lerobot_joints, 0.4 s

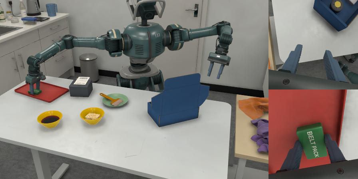R joints 92 122 -100 78 -100 80 -97, 77 -752 22, -11 -14 -98, 81 -59 0, 45. L joints 118 61 -111 97 -66 68 -22, 513 261 183, 26 -37 -89, -82 -58 1, 45. Torso joints 322. Base. Camera 1720 -516 811, -86 22 -46, 26 97 -2
{"right_j1.pos": 91.6, "right_j2.pos": 122.5, "right_j3.pos": -99.7, "right_j4.pos": 78.4, "right_j5.pos": -99.5, "right_j6.pos": 80.5, "right_j7.pos": -96.5, "right_grip.pos": 41, "left_j1.pos": 118.3, "left_j2.pos": 60.9, "left_j3.pos": -110.8, "left_j4.pos": 97.1, "left_j5.pos": -65.9, "left_j6.pos": 67.6, "left_j7.pos": -22.5, "left_grip.pos": 41, "t1.pos": 321.9, "forward.pos": 0.0, "left.pos": 0.0, "turn_left.pos": 0.0}

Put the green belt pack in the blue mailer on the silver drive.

{"right_j1.pos": 89.5, "right_j2.pos": 123.2, "right_j3.pos": -93.1, "right_j4.pos": 80.0, "right_j5.pos": -99.4, "right_j6.pos": 85.5, "right_j7.pos": -96.5, "right_grip.pos": 34, "left_j1.pos": 118.2, "left_j2.pos": 61.0, "left_j3.pos": -110.8, "left_j4.pos": 97.1, "left_j5.pos": -65.9, "left_j6.pos": 67.5, "left_j7.pos": -22.5, "left_grip.pos": 41, "t1.pos": 322.6, "forward.pos": 0.0, "left.pos": 0.0, "turn_left.pos": 0.0}
